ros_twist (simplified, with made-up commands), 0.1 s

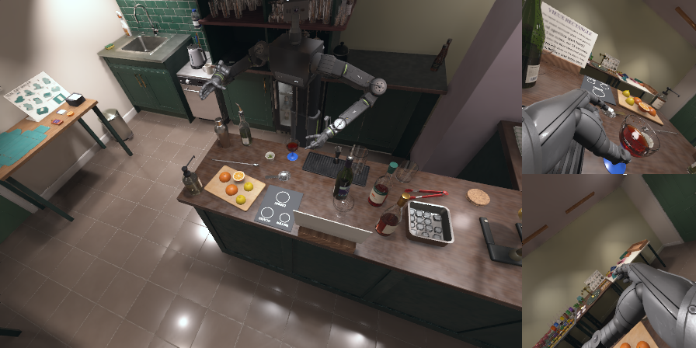R 573 -180 442, 59 80 -10, 81 -59 0, 81, tips 13 -23 96, 17 101 97, 3 102 98, -11 102 95, -23 96 79. L 378 270 128, 40 -84 -36, -90 -43 0, 50, tips 13 4 104, 13 -82 105, 5 -37 62, -8 -34 55, -18 -33 50. Base. Camera 1288 707 1141, -46 -42 -79, -57 82 -10

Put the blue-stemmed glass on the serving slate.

right_twist: {linear: {x: 0.000, y: 0.000, z: 0.000}, angular: {x: 0.00, y: 0.00, z: 0.00}}
right_gripper: {position: 0.081}
right_thumb: {thumb_x: 0.000, thumb_y: 0.000, thumb_z: 0.000}
right_index: {index_x: 0.000, index_y: 0.000, index_z: 0.000}
right_middle: {middle_x: 0.000, middle_y: 0.000, middle_z: 0.000}
right_ring: {ring_x: 0.000, ring_y: 0.000, ring_z: 0.000}
right_little: {little_x: 0.000, little_y: 0.000, little_z: 0.000}
left_twist: {linear: {x: 0.000, y: 0.000, z: 0.000}, angular: {x: 0.00, y: 0.00, z: 0.00}}
left_gripper: {position: 0.050}
left_thumb: {thumb_x: 0.000, thumb_y: 0.000, thumb_z: 0.000}
left_index: {index_x: 0.000, index_y: 0.000, index_z: 0.000}
left_middle: {middle_x: 0.000, middle_y: 0.000, middle_z: 0.000}
left_ring: {ring_x: 0.000, ring_y: 0.000, ring_z: 0.000}
left_little: {little_x: 0.000, little_y: 0.000, little_z: 0.000}
cmd_vel: {linear: {x: 0.000, y: 0.000}, angular: {z: 0.00}}
